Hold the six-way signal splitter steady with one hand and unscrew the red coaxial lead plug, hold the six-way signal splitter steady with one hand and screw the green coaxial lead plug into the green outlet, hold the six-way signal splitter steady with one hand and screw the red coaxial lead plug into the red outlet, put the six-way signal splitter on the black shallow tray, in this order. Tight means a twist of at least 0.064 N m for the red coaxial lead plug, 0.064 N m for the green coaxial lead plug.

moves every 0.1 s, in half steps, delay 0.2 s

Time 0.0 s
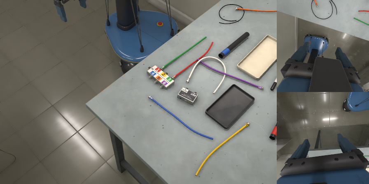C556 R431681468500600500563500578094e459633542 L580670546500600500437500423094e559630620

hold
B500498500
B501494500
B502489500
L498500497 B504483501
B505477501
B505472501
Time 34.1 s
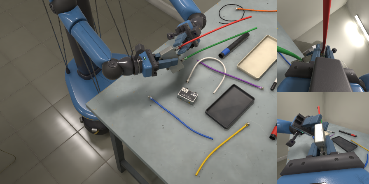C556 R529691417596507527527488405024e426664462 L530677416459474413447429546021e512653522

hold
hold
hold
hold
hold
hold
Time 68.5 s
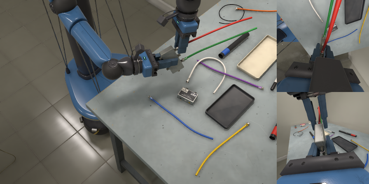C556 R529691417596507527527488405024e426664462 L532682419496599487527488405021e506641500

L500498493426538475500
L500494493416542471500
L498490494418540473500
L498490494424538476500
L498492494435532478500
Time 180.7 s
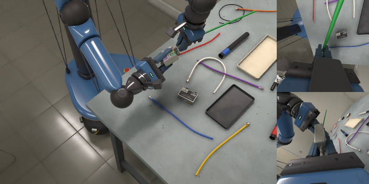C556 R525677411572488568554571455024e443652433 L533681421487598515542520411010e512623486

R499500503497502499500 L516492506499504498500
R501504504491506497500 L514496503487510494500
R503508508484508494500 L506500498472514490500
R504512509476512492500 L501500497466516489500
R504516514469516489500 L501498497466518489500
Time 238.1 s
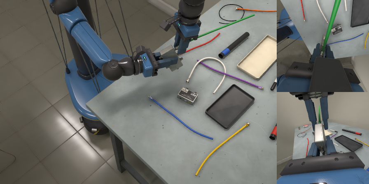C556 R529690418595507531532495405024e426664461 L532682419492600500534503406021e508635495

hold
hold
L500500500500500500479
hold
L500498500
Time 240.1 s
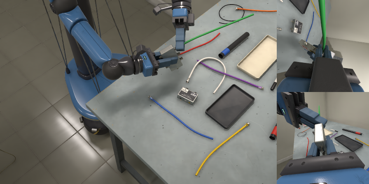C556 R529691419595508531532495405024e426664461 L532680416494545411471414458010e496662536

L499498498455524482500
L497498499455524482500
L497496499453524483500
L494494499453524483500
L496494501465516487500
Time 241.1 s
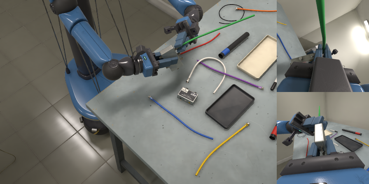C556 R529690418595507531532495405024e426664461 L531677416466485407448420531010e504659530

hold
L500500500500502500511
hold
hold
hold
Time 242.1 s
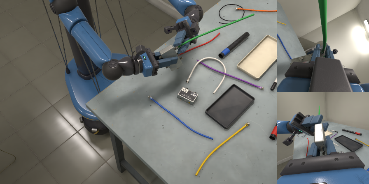C556 R529690418595507531532495405024e426664461 L531677416466486407449420531021e505658530

L501502502547476517500
L501502502547476517500
L503504501546476515500
L503506501546476515500
L503506501550474517500
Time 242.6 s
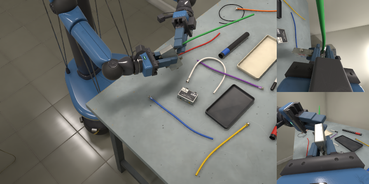C556 R529690419595507531532495405024e426664461 L531678416484521404459410488021e496662538

L504508502553474518500
L504508502555472519500
L503510505569466524500
L503508508584458529500
L502508511586456529500
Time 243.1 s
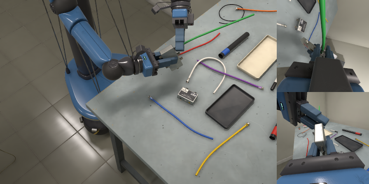C556 R529690418595507531532495405024e426664461 L532681416499565424483425437021e496661533

L500506512582458527500
L498502511576464524500
L495498511562470521500
L497496509540480514500
L498496508519492507500
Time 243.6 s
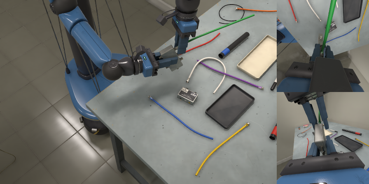C556 R529690418595507531532495405024e426664461 L532682419495599488528490404021e505642501

hold
hold
L500500500
L499500498499500498479
hold
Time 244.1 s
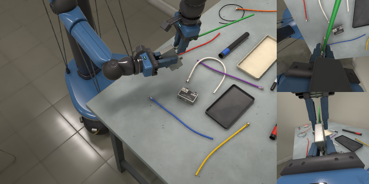C556 R529690419595507531532495405024e426664461 L532682420491600501534504406021e508634493

L500500500500500500500
hold
hold
hold
L500500500488506496500
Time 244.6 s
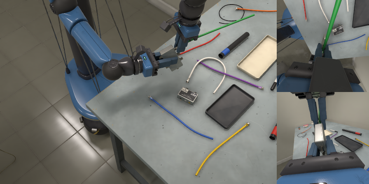C556 R529690418595507531531495405024e426664461 L531682420491600501534504406010e508634493

L500500500467516490500
L502502499447526482500
L502500496430536477500
L501498494419542472500
L500496493413544469500
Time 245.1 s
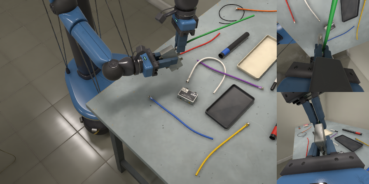C556 R529691418595508532532495405024e426664461 L532682419499596471519472406010e505645504

L499496491416544471500
L498496494433536475500
L499498496445528479500
L498498497449526481500
L498498497450524483500
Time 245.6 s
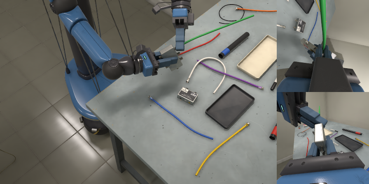C556 R529690419595508531532495405024e426664461 L532680417496551414475416451010e496661535

L499498498453524483500
L497498499456524484500
L497498499456522484500
L496496501453524483500
L496492501455524482500
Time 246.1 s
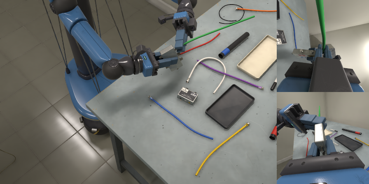C556 R529691418595508531531496405024e426664461 L531679416479509403455411501010e497662538

L497494499471514488500
L498498501
L498498501497500499500
hold
hold
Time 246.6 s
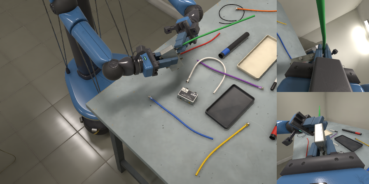C556 R529690418595507531531496405024e426664461 L531677416466486407449420531010e504658530

hold
hold
hold
hold
L498498501500500500511
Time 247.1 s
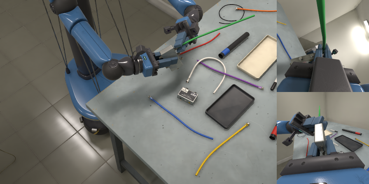C556 R529690418595507531531496405024e426664461 L530677416466485407449420531010e505658530

hold
hold
L500500500
L500500500504498502500
L500502500522490507500
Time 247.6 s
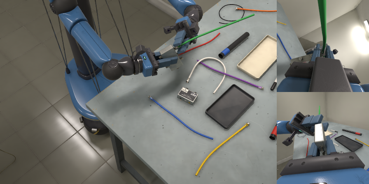C556 R529690418595507531532495405024e426664461 L530677416466485407449420531021e504658530

L500504500540482514500
L500502500546478515500
L501502502546476515500
L503504501547476517500
L503506501547476517500
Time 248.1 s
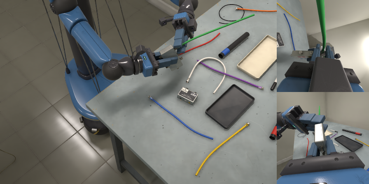C556 R529690418595507531532495405024e426664461 L531678416479512403455411499021e498662537

L503506501550474517500
L504508502553474518500
L504508502555472519500
L503510505568466523500
L503510508581460528500
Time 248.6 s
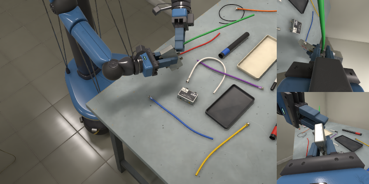C556 R529690418595507531532495405024e426664461 L531680416498558419479420443021e496661533

L502508511585456528500
L500506512585458528500
L498502511577462526500
L497498509562470521500
L497496509543480515500
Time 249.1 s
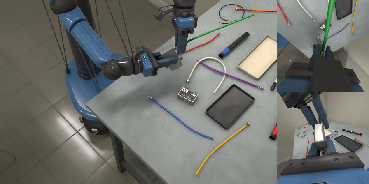C556 R529690418595507531532495405024e426664461 L532682418498597475521476405021e503648508

L498496508522490507500
hold
hold
hold
L500500500500500500479
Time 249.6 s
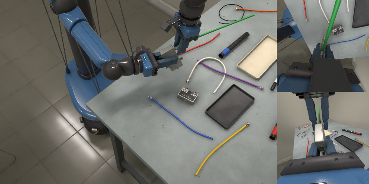C556 R529690418595507531532495405024e426664461 L532682420491600502534505406021e508633493

hold
hold
hold
hold
hold
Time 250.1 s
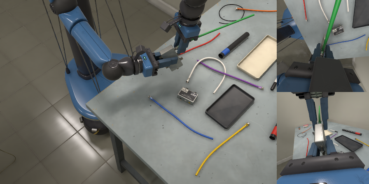C556 R529690418595507531532495405024e426664461 L532682420491600502534505406012e508633493

L500500500488506496500
L499500498469516489500
L499502498450526483500
L501502497432534477500
L501500494420542473500
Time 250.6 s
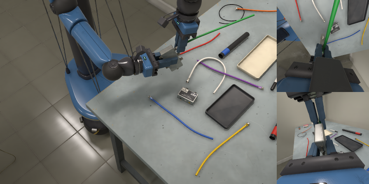C556 R529690418595507531532495405024e426664461 L532682419496599486526487404010e506639498

L500496493414546471500
L499496491415544470500
L498496494430536474500
L497498495444528480500
L497498495449526481500
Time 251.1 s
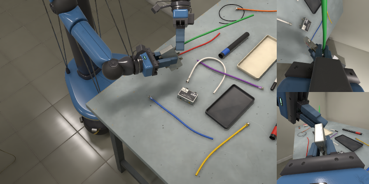C556 R529691419594508532532495405024e426664461 L532681417499561421481422441010e497660531

L498498497452526481500
L497498499453524483500
L497498499454524485500
L497498499456524484500
L494496499455524482500
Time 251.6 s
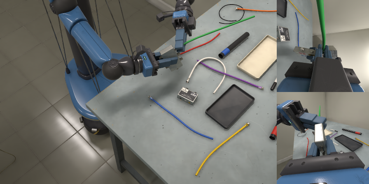C556 R529691418595508531531495405024e426664461 L531679416481514403457410496010e497662538

L493494500453524483500
L496494501469516489500
L498498501488506496500
hold
L498500501500500500500
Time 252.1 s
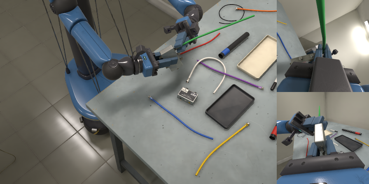C556 R529690418595507531531495405024e426664461 L531677416466486407449420531010e504659531

L498500501
L498500501500500500511
L500500500
hold
hold
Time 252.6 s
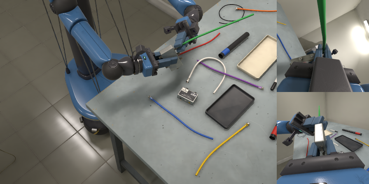C556 R529690418595507531532495405024e426664461 L530677416466485407449420532010e505658530

hold
hold
L500500500503500501500
L500502500519492507500
L500504500538482514500
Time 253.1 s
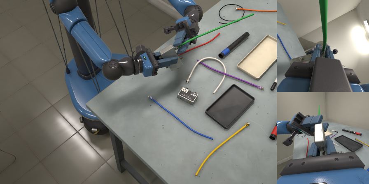C556 R529690418595507531532495405024e426664461 L530677416466485407449420531021e505658530

L500502500546476515500
L501502502546476515500
L503502501546476515500
L503504501547476517500
L503506501550476517500
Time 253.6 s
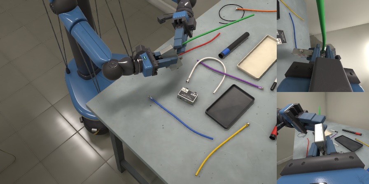C556 R529690419595507531532495405024e426664461 L531678416483518403457410491021e497662538

L503510501553474518500
L504508502553472518500
L503508505562468521500
L503508508578460528500
L502508511586456529500
